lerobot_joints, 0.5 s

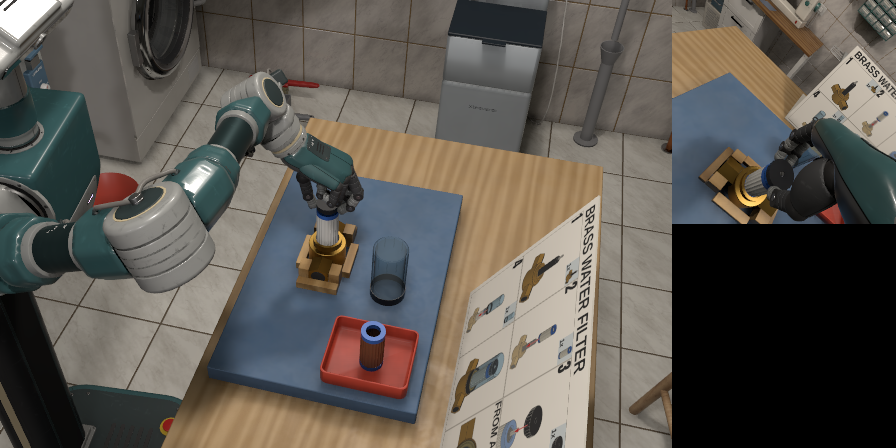R joints 120 17 -101 109 -101 78 -88, 489 93 164, 0 1 -100, 100 6 0, 30, tips 14 24 124, 24 68 125, 6 70 125, -10 41 58, -21 41 53. Torso joints 605. Camera 628 -850 1061, -9 70 -70, 99 15 1
{"j1.pos": 119.7, "j2.pos": 16.6, "j3.pos": -100.6, "j4.pos": 108.9, "j5.pos": -101.1, "j6.pos": 78.2, "j7.pos": -88.5, "grip.pos": 31, "thumb_x.pos": 14.4, "thumb_y.pos": 24.3, "thumb_z.pos": 124.2, "index_x.pos": 23.5, "index_y.pos": 68.1, "index_z.pos": 125.5, "middle_x.pos": 6.1, "middle_y.pos": 69.6, "middle_z.pos": 125.1, "ring_x.pos": -9.6, "ring_y.pos": 40.6, "ring_z.pos": 57.9, "little_x.pos": -21.4, "little_y.pos": 40.6, "little_z.pos": 52.6, "t1.pos": 604.6}

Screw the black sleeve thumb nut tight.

{"j1.pos": 119.5, "j2.pos": -2.3, "j3.pos": -103.8, "j4.pos": 85.3, "j5.pos": -81.3, "j6.pos": 108.5, "j7.pos": -38.5, "grip.pos": 15, "thumb_x.pos": 16.3, "thumb_y.pos": 32.2, "thumb_z.pos": 123.4, "index_x.pos": 22.5, "index_y.pos": 64.1, "index_z.pos": 124.5, "middle_x.pos": 6.2, "middle_y.pos": 65.8, "middle_z.pos": 124.4, "ring_x.pos": -10.2, "ring_y.pos": 43.3, "ring_z.pos": 55.8, "little_x.pos": -21.5, "little_y.pos": 41.9, "little_z.pos": 51.0, "t1.pos": 604.0}
